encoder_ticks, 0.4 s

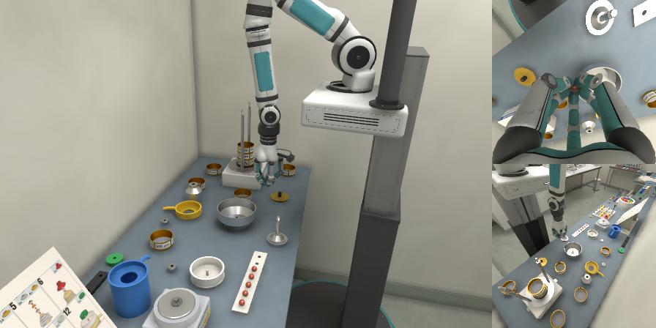R joints -20 47 142 -4 -10 8, 299 93 178, -1 1 -100, 96 28 0, 13, tips 0 -15 146, 15 -5 147, 9 12 147, -8 11 147, -13 -4 147. Torso joints 918. Base. Camera -49 1170 749, 34 -85 -41, -93 -38 1
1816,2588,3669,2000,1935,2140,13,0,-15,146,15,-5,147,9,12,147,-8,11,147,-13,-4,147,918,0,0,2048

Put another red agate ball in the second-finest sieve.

2067,2558,3675,2019,1959,1897,0,0,-11,145,8,-3,143,5,6,144,-3,5,143,-6,-1,143,918,0,0,2048
